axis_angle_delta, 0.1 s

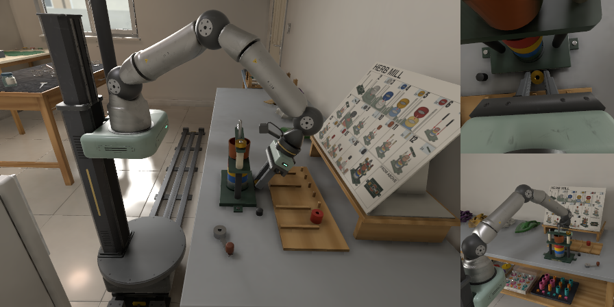R 502 -270 819, -50 0 -87, 1 100 0, 26. Base. Camera 398 -891 1240, 2 88 -47, 100 -1 3

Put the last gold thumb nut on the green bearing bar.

position: 0.1 0.0 1.6; rotation: -0.09 -0.98 0.17 0.1; gripper: 1.9
